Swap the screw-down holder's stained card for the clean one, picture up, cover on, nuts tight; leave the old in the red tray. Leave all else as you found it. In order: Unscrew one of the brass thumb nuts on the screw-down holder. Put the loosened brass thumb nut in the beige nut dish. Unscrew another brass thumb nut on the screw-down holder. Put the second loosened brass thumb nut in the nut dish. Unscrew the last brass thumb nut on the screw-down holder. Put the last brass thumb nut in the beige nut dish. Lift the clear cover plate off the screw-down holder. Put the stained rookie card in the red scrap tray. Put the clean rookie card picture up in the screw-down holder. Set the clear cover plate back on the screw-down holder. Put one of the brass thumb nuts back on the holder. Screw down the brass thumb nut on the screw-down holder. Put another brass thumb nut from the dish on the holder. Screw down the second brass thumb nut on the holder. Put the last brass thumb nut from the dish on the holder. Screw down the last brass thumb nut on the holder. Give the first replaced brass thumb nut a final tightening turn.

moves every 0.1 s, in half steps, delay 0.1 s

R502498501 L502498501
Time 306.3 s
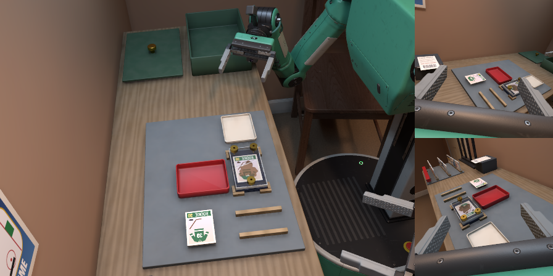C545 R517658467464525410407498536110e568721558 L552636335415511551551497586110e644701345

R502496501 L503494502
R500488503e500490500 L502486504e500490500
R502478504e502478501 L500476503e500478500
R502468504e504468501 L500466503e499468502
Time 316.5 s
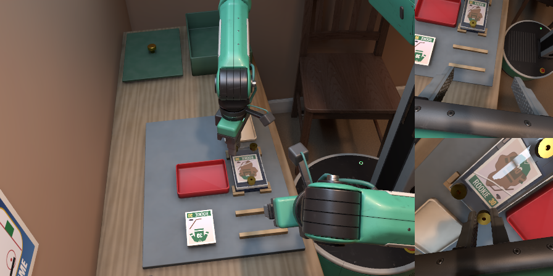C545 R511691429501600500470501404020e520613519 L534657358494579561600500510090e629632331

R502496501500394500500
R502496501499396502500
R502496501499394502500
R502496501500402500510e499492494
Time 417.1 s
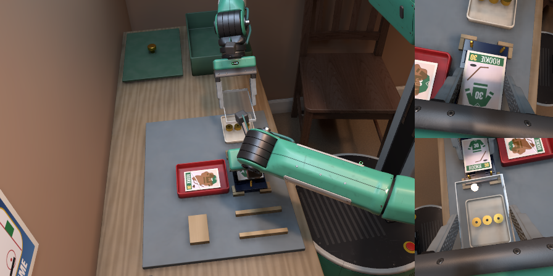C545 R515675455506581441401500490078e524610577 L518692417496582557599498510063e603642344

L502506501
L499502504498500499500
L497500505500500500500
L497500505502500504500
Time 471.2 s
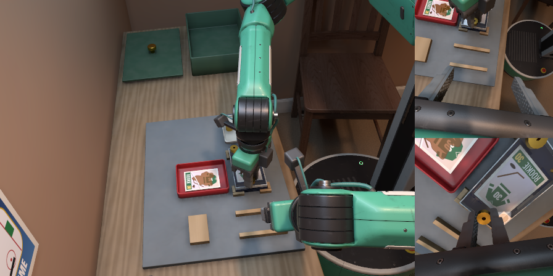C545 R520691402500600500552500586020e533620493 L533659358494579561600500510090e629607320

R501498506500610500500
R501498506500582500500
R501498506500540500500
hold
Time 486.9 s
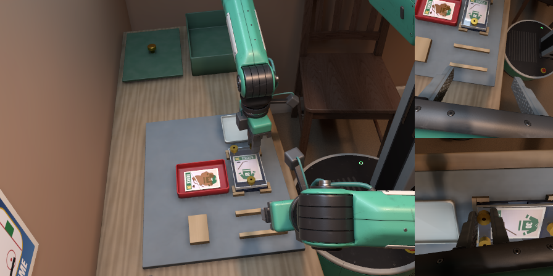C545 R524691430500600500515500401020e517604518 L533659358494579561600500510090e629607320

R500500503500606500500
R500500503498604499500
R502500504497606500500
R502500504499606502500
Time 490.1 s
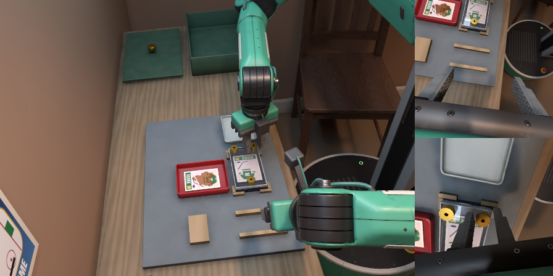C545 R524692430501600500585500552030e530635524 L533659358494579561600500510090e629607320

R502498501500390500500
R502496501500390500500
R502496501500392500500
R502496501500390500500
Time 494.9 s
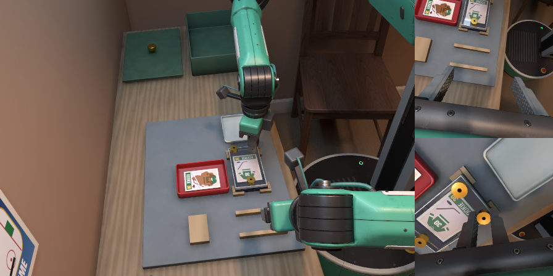C545 R523691430500600500546500589020e526628523 L533659358494579561600500510090e629607320

R502500504500604500500
R502500504500564500500
R502500504500522500500
hold
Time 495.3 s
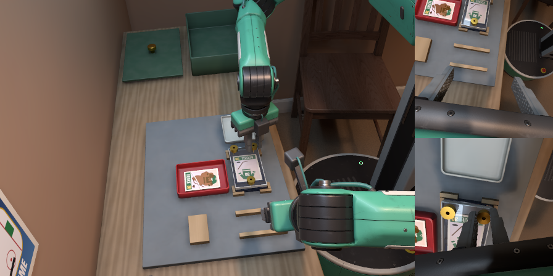C545 R523691430500600500592500540020e530634524 L533659358494579561600500510090e629607320

hold
R502500504500498500511
hold
hold
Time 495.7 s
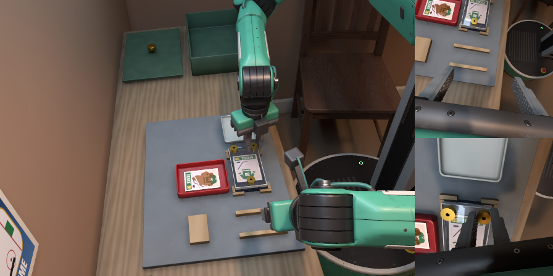C545 R523691430500600500592500538021e530634524 L533659358494579561600500510090e629607320

hold
R502498501499492502500
R502498501499454502500
R502498501500412500500
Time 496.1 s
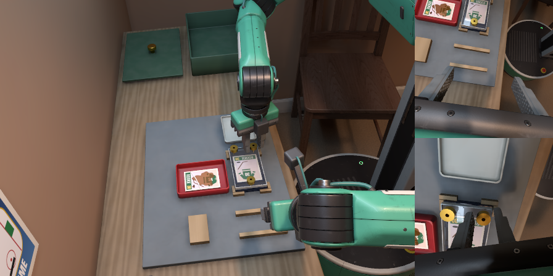C545 R523691430500600500591500541031e530634524 L533659358494579561600500510090e629607320

R502496501500394500500
R502498501500390500500
R500498503500390500500
R502496501500390500500
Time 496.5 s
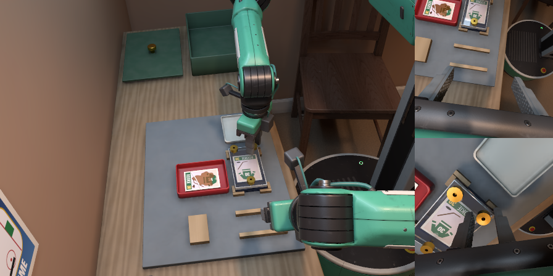C545 R524691430500600500540500591031e526627524 L533659358494579561600500510090e629607320

R503496502500390500500
R503498502500392500500
R502498501500392500500
R502498501500390500500
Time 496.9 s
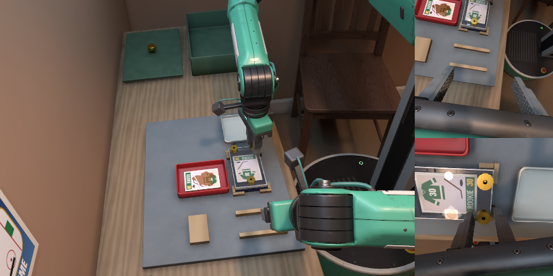C545 R524691430500600500459500591031e522620523 L533659358494579561600500510090e629607320

R500498503500392500500
R500498503500390500500
R502496501500390500500
R502496501500390500500
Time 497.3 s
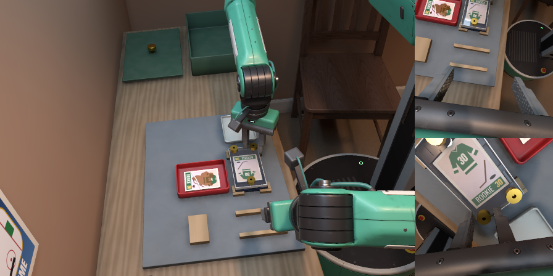C545 R524691430500600500405500531031e520614522 L533659358494579561600500510090e629607320

R502498501500390500500
R502498501500390500500
R503498502502390501500
R503498502500390500500
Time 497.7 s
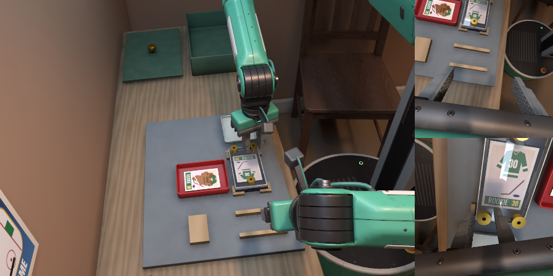C545 R523691430500600500413500450031e518609520 L533659358494579561600500510090e629607320

R502498501500390500500
R500498503500392500500
R500496503500392500500
R502498501500400500500
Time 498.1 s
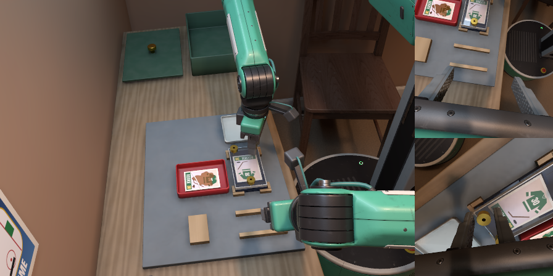C545 R524691430500600500478500402031e517604518 L533659358494579561600500510090e629607320

R502498501500436500500
hold
hold
R502498504500500500470
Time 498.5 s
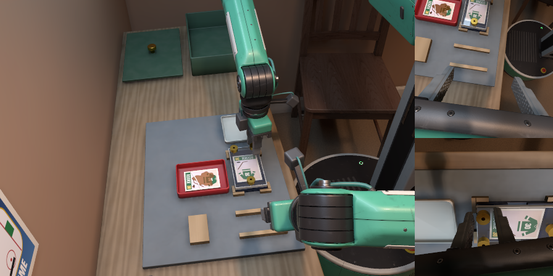C545 R523691430500600500527500404031e517602518 L533659358494579561600500510090e629607320

hold
hold
R502498501
R502498501500508500500
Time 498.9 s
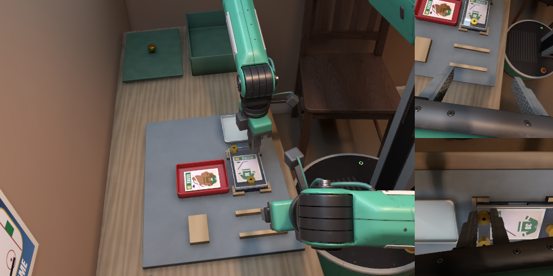C545 R524691431500600500527500404020e517602518 L533659358494579561600500510090e629607320

R502498501500546500500
R502498501500588500500
R502498501500606500500
R500498503500608500500
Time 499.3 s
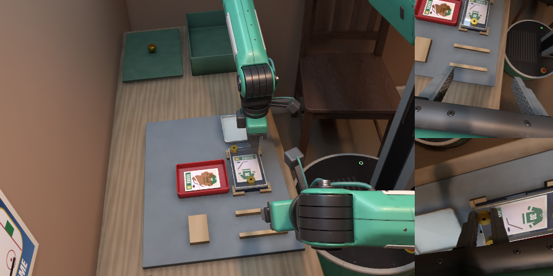C545 R524691430500600500502500400020e517604518 L533659358494579561600500510090e629607320

R500498503500610500500
R500498503500608500500
R502498504500610500500
R502500504499610502500
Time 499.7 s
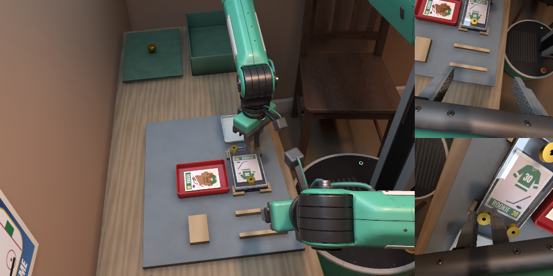C545 R523691430500600500422501438020e518608519 L533659358494579561600500510090e629607320

R502500504499610502500
R502500504500608500500
R502500504500610500500
R502500504499610502500
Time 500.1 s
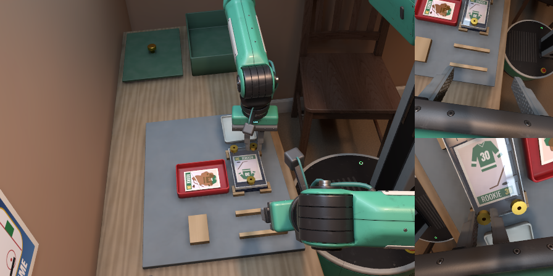C545 R523691430500600500401500517020e519612521 L533659358494579561600500510090e629607320

R502500504499610502500
R504500505500608500500
R505500503498608499500
R505500503498610499500
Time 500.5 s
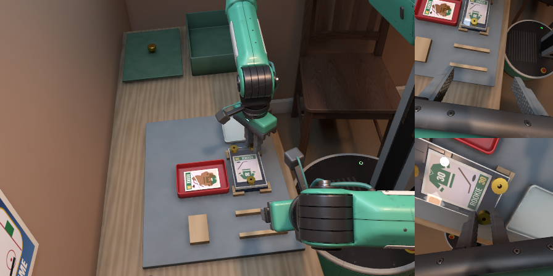C545 R523691430500600500438500578020e521618522 L533659358494579561600500510090e629607320

R505500503500608500500
R505500503500610500500
R505500503498608499500e522540500
R503500502498610499500
